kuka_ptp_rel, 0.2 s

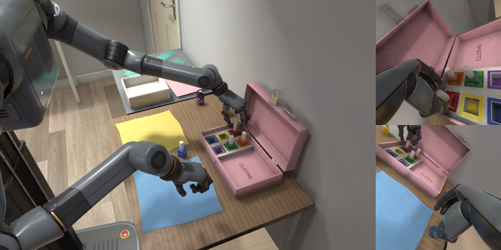R joints -9 36 -32 121 4 -60 36, 459 -186 125, 1 1 -100, 99 16 1, 37, tips 16 20 124, 26 73 125, 6 73 125, -13 40 66. L joints 38 22 -37 58 54 -39 -21, 700 126 85, 9 -7 -99, -77 63 -11, 36, tips 17 -20 124, 26 -73 125, 6 -73 125, -13 -40 67. Torso joints 792. Base. Camera 378 -701 793, 12 77 -63, 98 -19 -5

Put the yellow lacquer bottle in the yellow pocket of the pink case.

R: GRIP(37.1)
L: PTP_REL {A1 -1.37, A2 2.75, A3 1.23, A4 6.94, A5 -2.73, A6 -3.66, A7 4.72}
L: GRIP(35.9)
